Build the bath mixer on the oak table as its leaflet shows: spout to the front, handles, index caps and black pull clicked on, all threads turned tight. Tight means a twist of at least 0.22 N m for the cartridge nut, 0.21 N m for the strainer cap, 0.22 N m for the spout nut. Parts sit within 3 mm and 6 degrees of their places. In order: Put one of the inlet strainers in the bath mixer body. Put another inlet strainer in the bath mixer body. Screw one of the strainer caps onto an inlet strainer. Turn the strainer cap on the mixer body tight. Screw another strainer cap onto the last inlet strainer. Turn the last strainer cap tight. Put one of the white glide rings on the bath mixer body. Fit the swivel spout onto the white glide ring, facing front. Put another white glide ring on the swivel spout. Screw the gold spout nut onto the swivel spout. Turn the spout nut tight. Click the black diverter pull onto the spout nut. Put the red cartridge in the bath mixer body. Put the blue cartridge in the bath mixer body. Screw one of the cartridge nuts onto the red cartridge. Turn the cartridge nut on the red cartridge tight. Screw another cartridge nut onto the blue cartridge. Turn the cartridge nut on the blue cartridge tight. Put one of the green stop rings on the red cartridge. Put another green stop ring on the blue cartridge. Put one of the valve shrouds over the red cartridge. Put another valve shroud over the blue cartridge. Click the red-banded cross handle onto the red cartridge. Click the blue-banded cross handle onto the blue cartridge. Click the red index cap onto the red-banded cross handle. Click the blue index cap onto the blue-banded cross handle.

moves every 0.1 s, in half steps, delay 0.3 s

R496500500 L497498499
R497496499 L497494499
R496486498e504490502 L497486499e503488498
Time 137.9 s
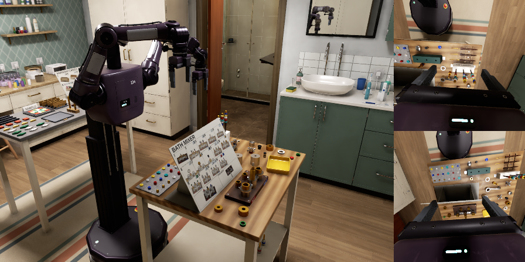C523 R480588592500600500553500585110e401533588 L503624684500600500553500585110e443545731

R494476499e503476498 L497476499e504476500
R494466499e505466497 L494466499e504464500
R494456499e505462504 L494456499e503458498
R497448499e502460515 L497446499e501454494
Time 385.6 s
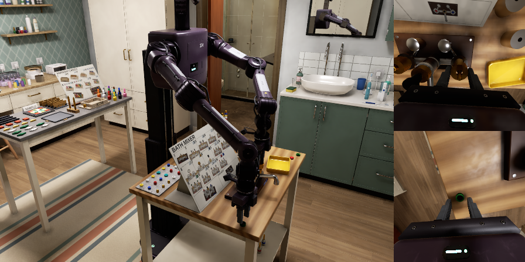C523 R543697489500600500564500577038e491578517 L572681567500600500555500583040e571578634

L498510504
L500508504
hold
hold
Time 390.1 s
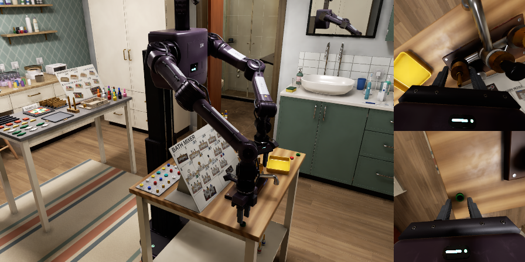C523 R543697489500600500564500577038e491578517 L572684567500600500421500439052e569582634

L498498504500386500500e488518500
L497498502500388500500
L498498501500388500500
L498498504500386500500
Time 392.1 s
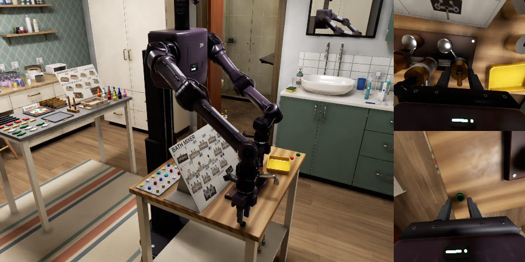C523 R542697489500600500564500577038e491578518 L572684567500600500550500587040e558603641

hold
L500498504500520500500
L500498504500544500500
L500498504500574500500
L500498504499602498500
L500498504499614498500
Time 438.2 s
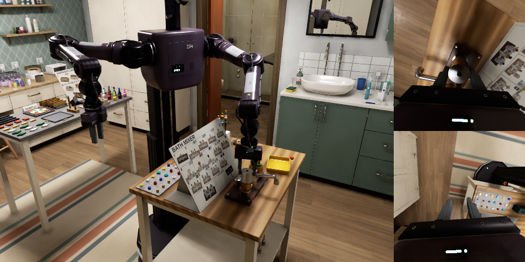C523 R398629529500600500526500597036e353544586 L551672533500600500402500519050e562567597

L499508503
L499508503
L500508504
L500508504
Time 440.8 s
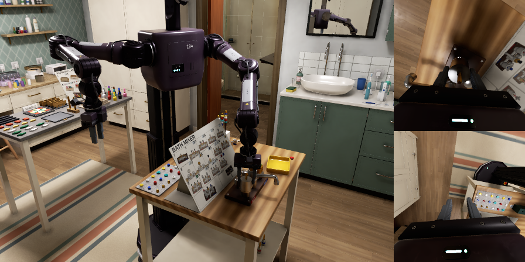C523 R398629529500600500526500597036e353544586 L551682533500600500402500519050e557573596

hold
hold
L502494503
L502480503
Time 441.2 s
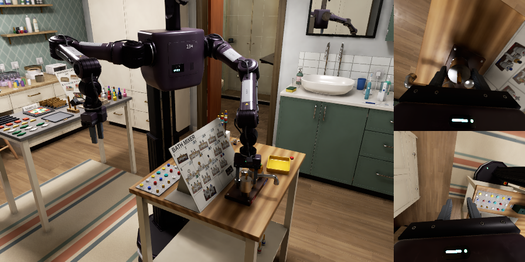C523 R398629529500600500526500597036e354544586 L551682532500600500402500519062e557573596

L500460504
L501436506498498501500
L504420514500496500500
L508412528500494500500
L514424548500494500500
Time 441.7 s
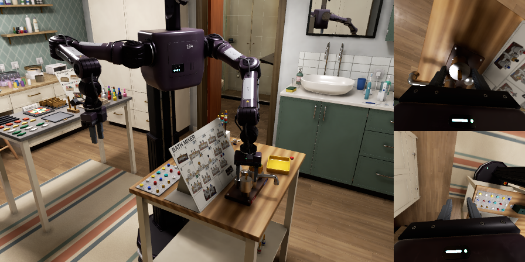C523 R398629529500600500526500597036e353544586 L551676533500600500402500519062e562568598

L521452572501492502500
L528482589501492502500
L532510600500490500500
L534526606500490500503
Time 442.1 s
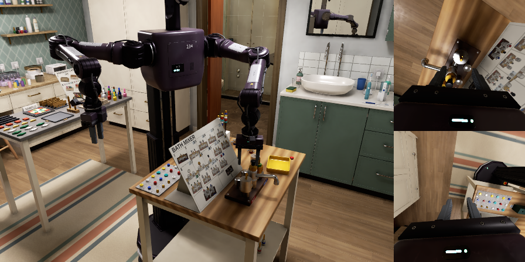C523 R398629529500600500526500597036e353544586 L554659540500600499401500514062e575558607

L534534611501490502500
L534534611501488502500
L534536611500488500500
L535536608500490500500e524502584
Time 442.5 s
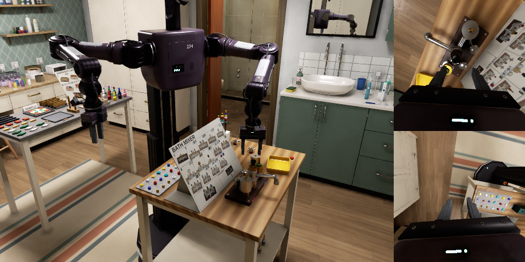C523 R398629529500600500526500597036e354544586 L561662562500600500400500507062e587559626

L533536609500490500500
L534538606500490500500
L533546605500492500500
L530552592500492500500
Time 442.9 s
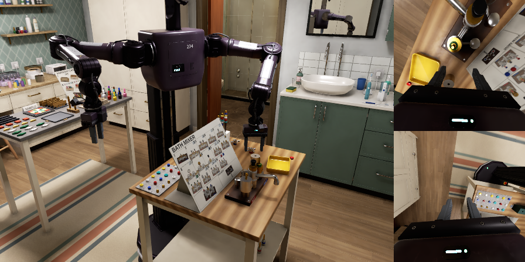C523 R398629529500600500526500597036e354544586 L568670586500600500400500498065e593561647

L522556569500494500500
L513554544500496500500
L506542520
L501526506
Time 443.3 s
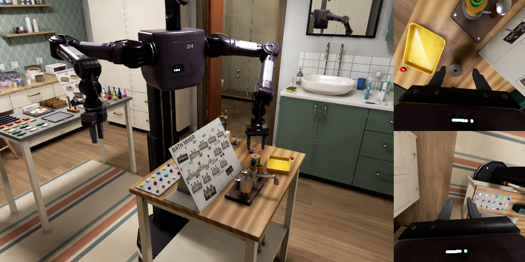C523 R398629530500600500526500597036e354544586 L575681608500600500400500491065e594564662

hold
hold
hold
L499500503
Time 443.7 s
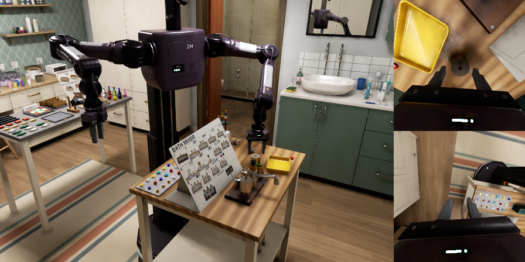C523 R398629529500600500526500597036e354544585 L577689611500600500400500490065e593566662

hold
hold
hold
hold
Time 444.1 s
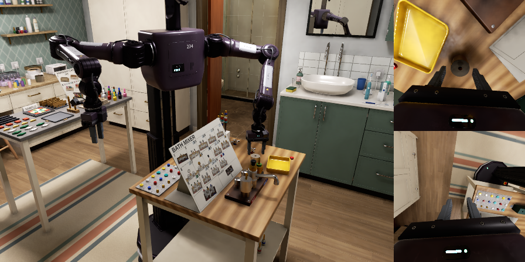C523 R398629530500600500526500597036e354544586 L576689612500600500400500490065e593566662

hold
hold
L498498501
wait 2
L498514501
L498530501
L497532502
L497526502
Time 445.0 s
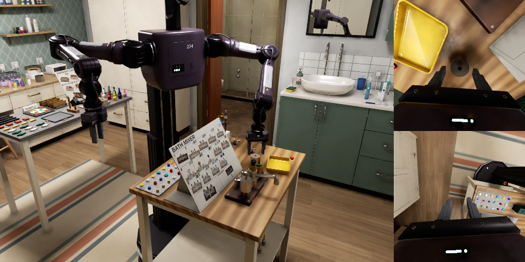C523 R398629529500600500526500597036e354544586 L576689611500600500400500490065e593567661

L498514501
L499504503
hold
L499500503500500500480
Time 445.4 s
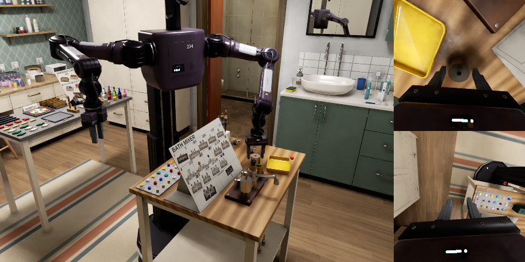C523 R398629529500600500526500597036e354544586 L576696611500600500400500490065e593570659

hold
hold
hold
hold
hold
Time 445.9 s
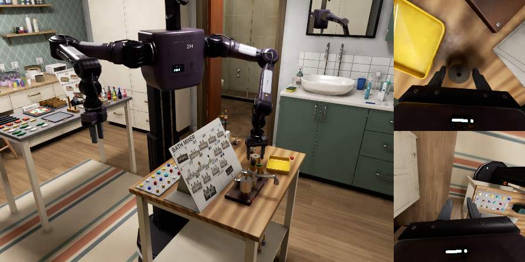C523 R398629529500600500526500597036e354544586 L576696611500600500400500490055e593570658

hold
L498498501500500500494
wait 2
L501498502
hold
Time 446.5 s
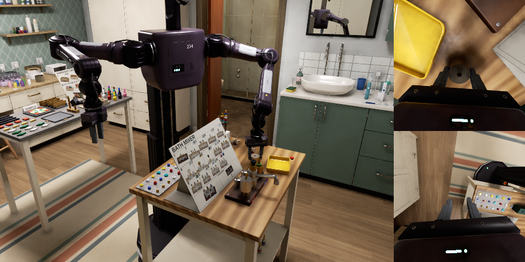C523 R398629529500600500526500597036e354544586 L576696611500600500400500490049e593570658

hold
L500486500
L499468498
L498448485e506472501
L497434469
L495424447
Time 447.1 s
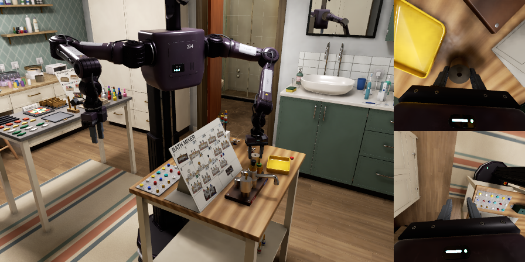C523 R398629529500600500526500597036e354544586 L576693611500600500400500490049e593569660

L493420429
L490422416
L490428412500498500500
L491432411
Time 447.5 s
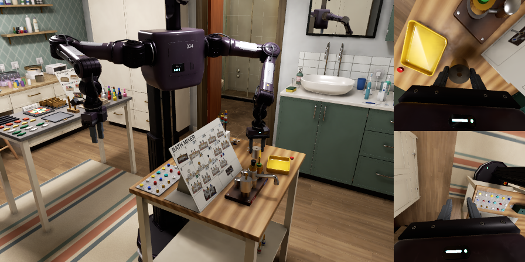C523 R398629530500600500526500597036e354544585 L575677599500600500400500490049e594562656

L492436413
L492452423
L494470433e483486435
L496500453
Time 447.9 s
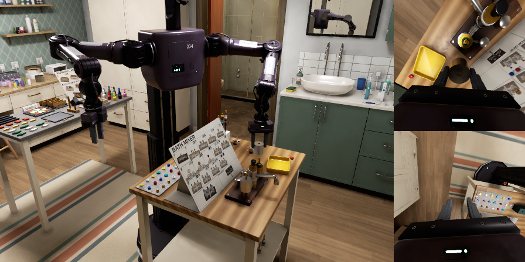C523 R398629529500600500526500597036e354544586 L573661579500600500401500489049e593558642

L497526473
L499550491
L502558499
L502550503
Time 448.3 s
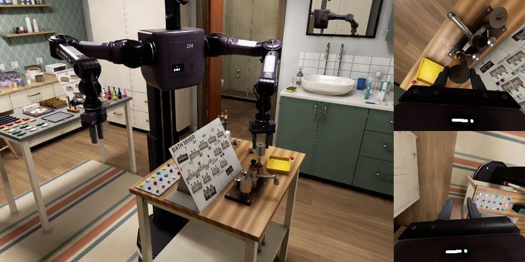C523 R398629529500600500526500597036e354544586 L571661567500600500401500489049e589558631

L500532504
L499514503
L499502503
hold
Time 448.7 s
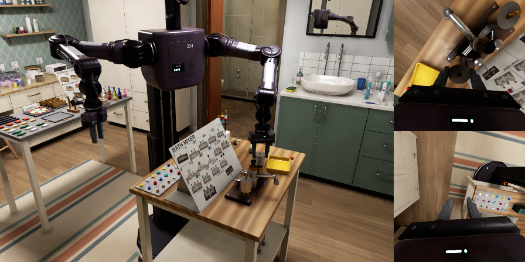C523 R398629529500600500526500597036e354544586 L572671567500600500401500489049e588563628

hold
hold
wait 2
L499500503
L499502503
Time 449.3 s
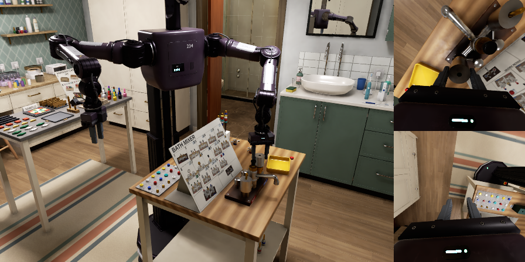C523 R398629529500600500526500597036e354544586 L572672567500600500401500489049e588563628

L499504503
L499508503
L499510503
L502508503
L502508503
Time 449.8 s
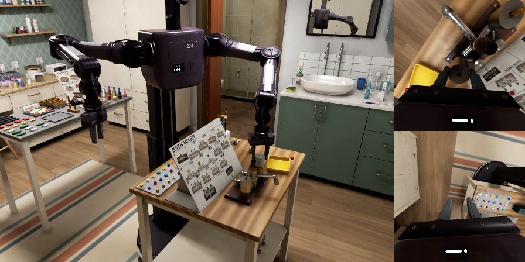C523 R398629529500600500526500597036e354544586 L571673567500600500401500489049e587564628

L500508504
L499508503
L501508502
L501508502
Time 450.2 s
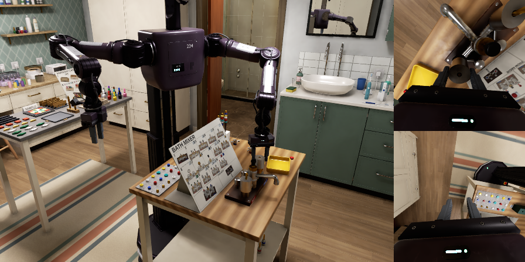C523 R398629529500600500526500597036e354544586 L572675567500600500401500489049e587565627

L499508503
L499510503
L499510503
L500508504
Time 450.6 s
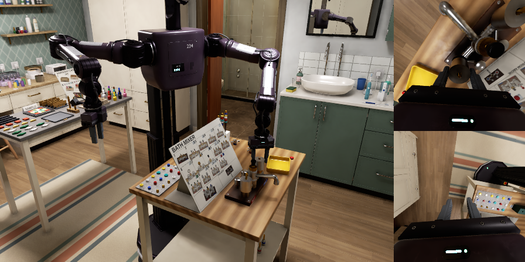C523 R398629529500600500526500597036e354544586 L572677567500600500401500489049e587566627

L500508504
L501508502
L501508502
L499508503
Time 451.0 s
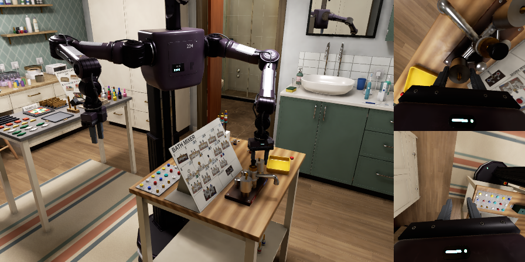C523 R398629529500600500526500597036e354544586 L572680567500600500401500489049e586568627

L499508503
hold
hold
L500500504
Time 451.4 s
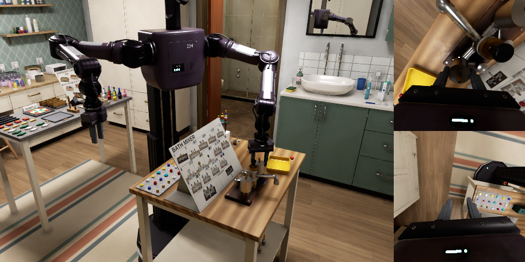C523 R398629529500600500526500597036e354544586 L571682567500600500401500489049e585569626

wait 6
L500500504500500500512
hold
hold
hold
hold
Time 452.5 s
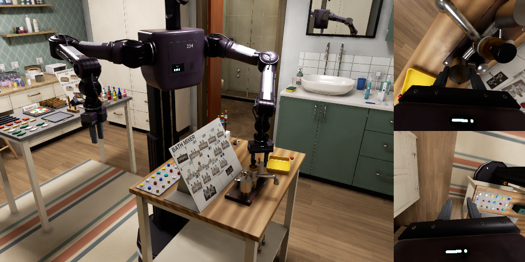C523 R398629529500600500526500597036e354544586 L572682567500600500401500489049e586569626

L501498502
L501492502
L501478502
L500468504500498500500
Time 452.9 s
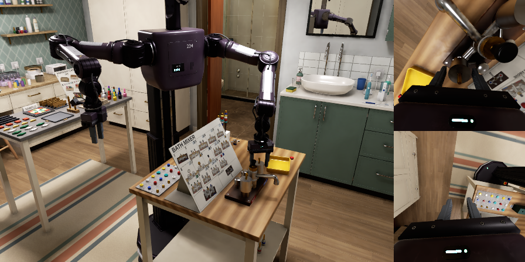C523 R398629529500600500526500597036e354544586 L572683567500600500401500489061e585569626

L502466511500496500500
L501470528500490500500
L503482550500482500500
L505496575500474500495
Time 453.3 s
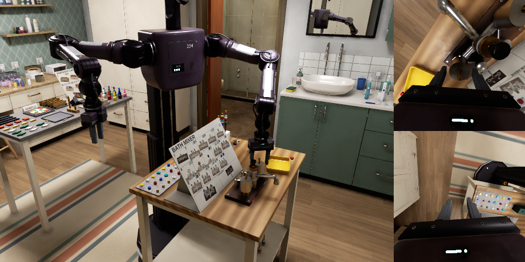C523 R398629529500600500526500597036e354544586 L572678568500600500401500488061e587566628

L506506596500464500500
L506514607500456500489e519498587
L506518612500450500500
L507520609500446500482
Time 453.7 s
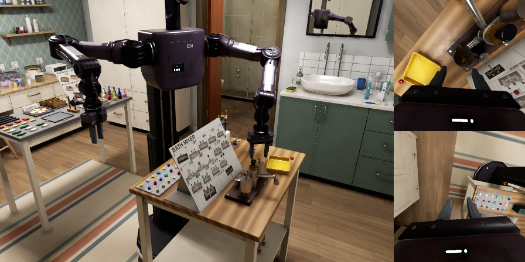C523 R398629529500600500526500597036e354544586 L572675580500600500404500472061e592565642

L507522609500444500500
L505520610500444500500
L505520610500446500500
L507522609500450500500
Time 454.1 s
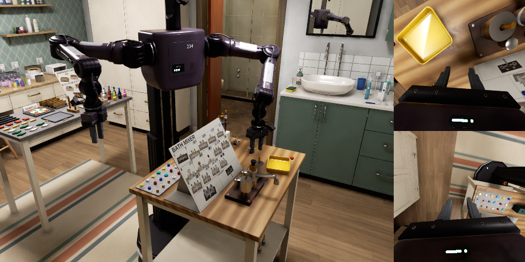C523 R398629530500600500526500597036e354544586 L574679604500600500422500437043e593565664

L505524606498456501500
L505528594500464500500
L503532576500472500500
L503530550500484500500
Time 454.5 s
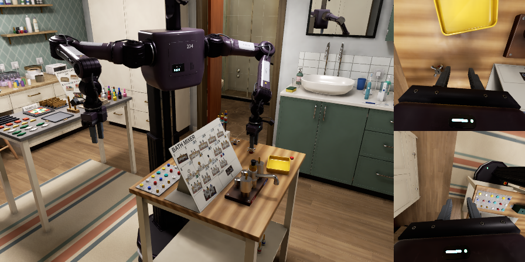C523 R398629530500600500526500597036e354544585 L575684628500600500454500411043e589563684

L501526528500494500500
L501516509
L498506501
hold
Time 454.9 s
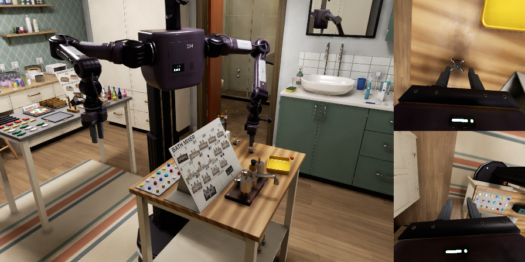C523 R398629530500600500526500597036e354544585 L576691643500600500470500405043e587563689

hold
hold
hold
hold
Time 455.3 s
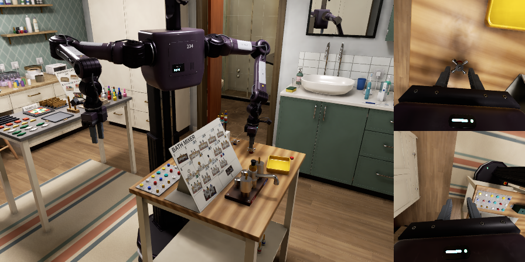C523 R398629529500600500526500597036e354544585 L576692643500600500470500404043e587563689

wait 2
L500498500
L499498498
hold
L498500501
hold
